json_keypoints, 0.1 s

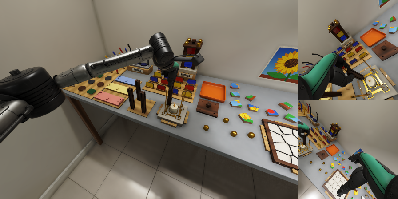R 408 -364 418, 1 0 -100, 100 -1 1, 96, tips 15 -12 123, 21 106 124, 4 106 125, -13 107 122, -28 104 102. L 601 -12 149, 3 -2 -100, -96 26 -3, 8, tips 16 -31 124, 16 -63 125, 6 -45 62, -10 -43 56, -22 -42 51. Base. Head 9 33. Camera 161 13 461, 72 13 -68, 15 -99 -3
{"right": {"points": [407.5, -364.0, 537.8, 350.2, -363.4, 417.5, 466.2, -364.4, 418.2], "thumb": [14.9, -12.0, 123.1], "index": [21.1, 105.7, 124.2], "middle": [4.0, 106.3, 125.3], "ring": [-12.5, 106.7, 121.6], "little": [-28.1, 104.4, 102.2]}, "left": {"points": [597.4, -9.5, 269.1, 587.4, -8.3, 148.7, 614.4, -15.7, 149.6], "thumb": [15.6, -31.1, 124.0], "index": [16.1, -62.9, 125.2], "middle": [6.3, -45.2, 62.2], "ring": [-9.9, -43.1, 56.0], "little": [-21.8, -41.7, 50.6]}, "base": [0.0, 0.0, 0.000], "head": [0.151, 0.581]}

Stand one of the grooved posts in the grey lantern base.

{"right": {"points": [407.4, -363.9, 537.9, 350.2, -363.3, 417.6, 466.2, -364.3, 418.3]}, "left": {"points": [597.4, -9.4, 269.0, 583.0, -7.1, 148.4, 618.7, -16.8, 149.7], "thumb": [15.6, -22.1, 124.0], "index": [16.1, -70.9, 125.2], "middle": [6.3, -44.2, 66.2], "ring": [-9.9, -41.1, 59.1], "little": [-21.8, -40.7, 53.6]}, "base": [0.1, 0.0, 0.000]}
